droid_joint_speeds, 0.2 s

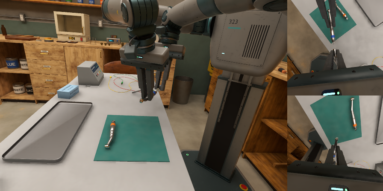R joints 93 29 -95 95 107 -99 50, 549 -150 112, -33 -9 -94, 28 -96 0, 11. L joints 100 -13 -99 104 -94 87 -47, 433 -184 105, 24 7 -97, 29 -96 0, 13. Torso joints 696. Camera 935 161 319, -70 -60 -39, -67 74 7

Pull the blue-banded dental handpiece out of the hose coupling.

[0.01, 0.00, -0.02, 0.00, 0.01, 0.02, 0.00, 1.00, 0.00, 0.00, 0.00, 0.00, 0.00, 0.00, 0.00, 1.00, 0.000]
